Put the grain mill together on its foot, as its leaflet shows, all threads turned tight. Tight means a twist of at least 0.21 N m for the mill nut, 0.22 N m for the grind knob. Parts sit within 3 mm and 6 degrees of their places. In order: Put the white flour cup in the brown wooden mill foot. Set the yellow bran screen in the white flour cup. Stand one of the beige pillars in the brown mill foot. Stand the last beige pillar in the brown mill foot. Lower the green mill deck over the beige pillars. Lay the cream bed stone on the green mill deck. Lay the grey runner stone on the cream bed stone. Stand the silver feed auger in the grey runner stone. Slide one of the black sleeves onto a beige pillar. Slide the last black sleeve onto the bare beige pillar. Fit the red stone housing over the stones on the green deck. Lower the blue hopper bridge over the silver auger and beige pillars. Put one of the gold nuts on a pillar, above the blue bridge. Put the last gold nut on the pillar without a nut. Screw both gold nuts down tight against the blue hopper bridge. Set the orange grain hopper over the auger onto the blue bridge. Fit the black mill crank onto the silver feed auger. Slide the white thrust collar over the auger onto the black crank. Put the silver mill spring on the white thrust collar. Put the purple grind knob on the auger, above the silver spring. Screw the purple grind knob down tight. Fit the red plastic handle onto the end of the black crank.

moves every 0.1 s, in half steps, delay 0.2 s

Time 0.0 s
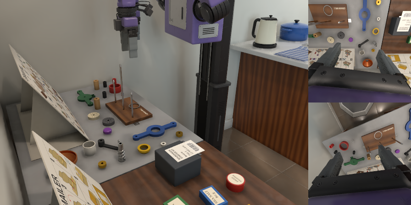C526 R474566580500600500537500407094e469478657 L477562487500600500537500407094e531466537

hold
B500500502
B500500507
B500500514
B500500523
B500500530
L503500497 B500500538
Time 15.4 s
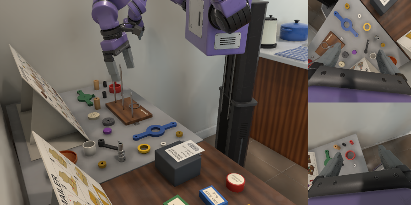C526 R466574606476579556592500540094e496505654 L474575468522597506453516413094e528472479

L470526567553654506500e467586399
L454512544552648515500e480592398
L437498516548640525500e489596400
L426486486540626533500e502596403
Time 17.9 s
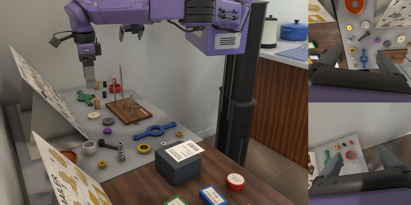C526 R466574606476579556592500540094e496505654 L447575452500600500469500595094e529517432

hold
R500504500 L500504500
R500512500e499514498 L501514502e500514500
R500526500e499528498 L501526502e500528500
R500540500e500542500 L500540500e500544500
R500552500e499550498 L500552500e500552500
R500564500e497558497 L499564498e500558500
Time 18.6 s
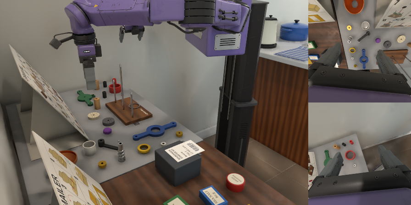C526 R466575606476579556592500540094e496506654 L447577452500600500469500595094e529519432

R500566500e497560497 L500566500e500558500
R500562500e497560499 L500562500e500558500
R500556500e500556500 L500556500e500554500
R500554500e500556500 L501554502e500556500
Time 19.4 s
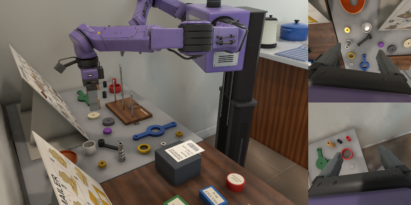C526 R466595606476579556592500540094e496525653 L447596452500600500469500595094e529537432

R500552500e500554500 L501552502e500554500
R501552502e500552500 L500552500e500552500
R501548502e500550500 L500548500e500550500
R501548502e500548500 L500548500e500548500
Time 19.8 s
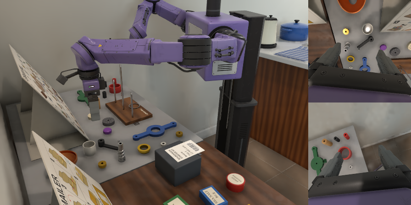C526 R466604606476579556592500540094e495534653 L447605452500600500469500595094e529546432

R500544500e500546500 L500544500e500546500
R500544500e499546498 L500544500e500544500
R500544500e499544498 L500544500e500544500
R500544500e499544498 L500544500e500544500
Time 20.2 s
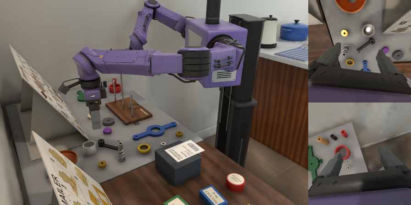C526 R466612607476579556592500539094e496542654 L447613452500600500469500595094e529554432

R500544500e499544498 L500544500e500544500
R500540500e502542499 L500540500e500542500
R500534500e504540500 L500532500e501542502
R500522500e504528500 L500520500e501530502
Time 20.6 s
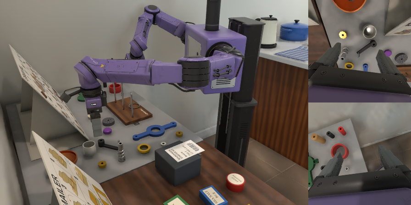C526 R466619607476579556592500539094e495549653 L447621452500600500469500595094e529562432

Re503516501
hold
L503502501
hold
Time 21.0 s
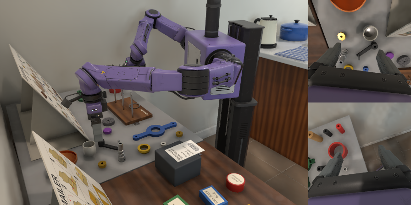C526 R466624606476579556592500540094e496555654 L447625452500600500469500595094e529567432

hold
hold
R465502504500482500492 L484508503492500523490
R428502509500464500482 L466514508484500544481
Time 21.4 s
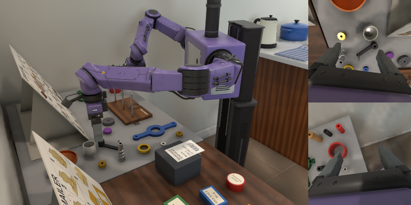C526 R466624606476579556592500540094e496555654 L447625452500600500469500595094e529567432

R387504516500446500500e511578545 L454520514478502564500
R365504521500438500490 L450518515476502569490
R354506524500432500500 L450518515477502573500
R349504524501430502490 L453518516480502570500e533530479
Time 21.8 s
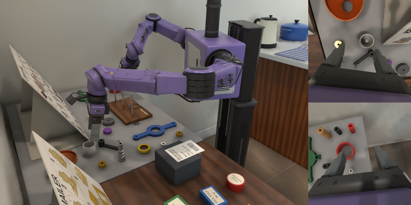C526 R454624608466579550582500557066e497560657 L442628453477597491469501595066e533568429

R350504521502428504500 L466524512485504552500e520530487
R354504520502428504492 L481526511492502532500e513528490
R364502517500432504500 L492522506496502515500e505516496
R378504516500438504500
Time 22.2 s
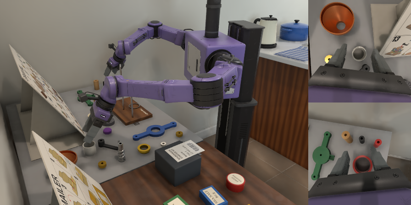C526 R430625611450580534555499584048e500572664 L435631455445581482470501595065e538573425

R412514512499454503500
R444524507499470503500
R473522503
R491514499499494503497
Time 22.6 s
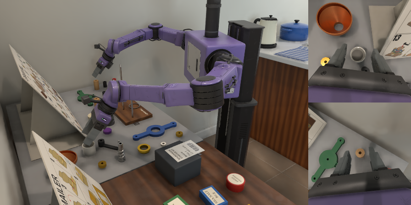C526 R411627614441579516526499597048e501575665 L435633456441579481470501595065e539575425

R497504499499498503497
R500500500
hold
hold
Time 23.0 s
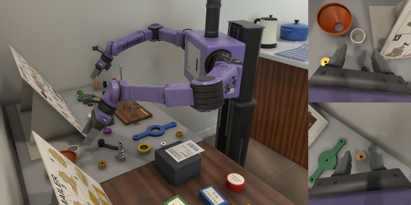C526 R409629614440579513522500598045e501576665 L435633455441579481470501595065e539575425

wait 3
L497498488509476485500
L496494476515454469500
L495490469525436457500
L496488471529430455500
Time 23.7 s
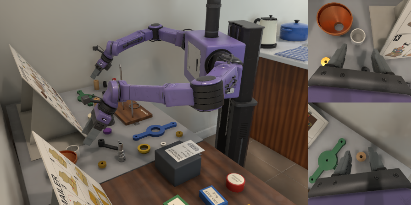C526 R409629614440579513521500598045e501576666 L435633455443580481468500595065e538575425

L498486475534430457500e433478551
L497484477537430460500e437488551
L496484480541430465500e441498550
L491486484544428470500e445502550
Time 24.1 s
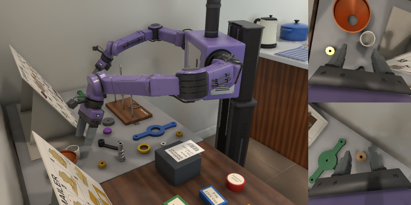C526 R409629614440579513522500598045e501576666 L434632450472593478435499576065e527570433

L484488489542426477500e452506549
L479490496540422483500e450514550
L472494506536420489500
L464498513533418495500
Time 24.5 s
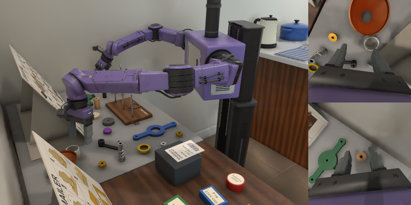C526 R409629614440579513522500598045e501576666 L432629447497600495410499543065e518569441

L460508517526416500500
L457514521522418501500
L468528516514440503500
L481538511510464502500
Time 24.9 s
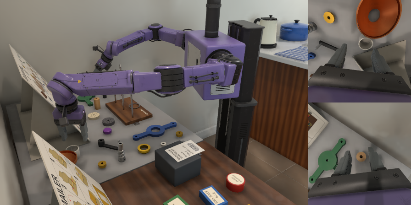C526 R409629614440579513522500598045e501576666 L427629449499599514400500497065e511572448

L493532503
L498520501
hold
hold
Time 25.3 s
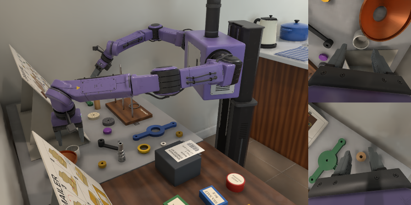C526 R409629614440579513522500598045e501576666 L423634451494598520405500470065e509575450

hold
L497522499498500501500
L497544499497500499500
L498558501
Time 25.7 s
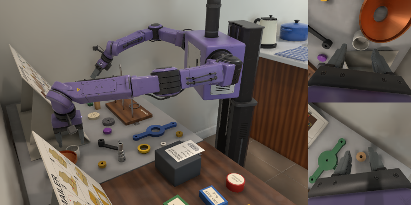C526 R409629614440579513522500598045e501576666 L423635451493598520405500470065e510575450

L498554501
L498534501
hold
hold
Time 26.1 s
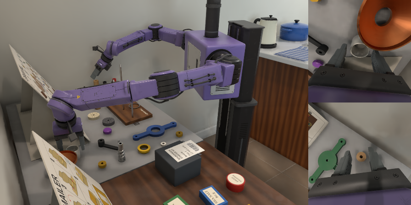C526 R409629614440579513522500598045e501576666 L422643451494598519405500470065e508578452

L502500499500500500460
L502500499500500500460
L500500500500500500460
L500500500500500500490
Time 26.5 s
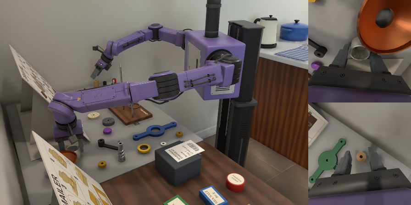C526 R409629614440579513522500598045e501576666 L422644451494598519405500470047e508579452

L500500500500500500490
L500500500500500500490
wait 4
L500474500
L503446503
L516412511e530456463
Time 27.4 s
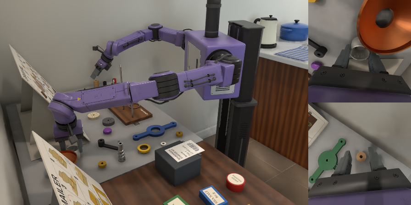C526 R409629614440579513522500598045e501576666 L422644451494598519405500470047e508579452

Re500504500 L534394522500498500500e545442448
L547380532501496502500
L556378535502494499500
L559376540502494499500
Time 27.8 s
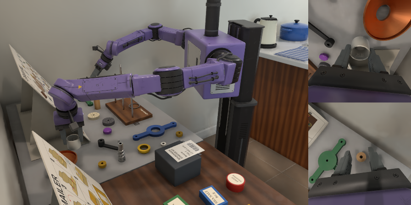C526 R409629614440579513522500598045e501575666 L425631453493598519405499469047e511573447

L560378544501494497500
L562386554501494497500e548446475
L566396567501494497500
L568418586501494497500
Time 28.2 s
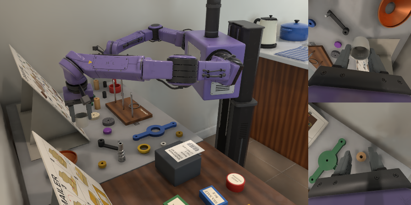C526 R409629614440579513522500598045e501577666 L434611459492598519406499466047e521562439

L566438602502494499500
L565464616
L563482625502496499500e514474503
L563494630501494497500e506478508
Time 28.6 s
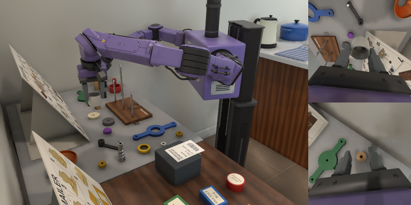C526 R409629614440579513522500598045e501576666 L445597473491598519408499462047e529554436

L561498631
L561500631502494499500
L561500631502494499500
L561500631502494499500e485468535
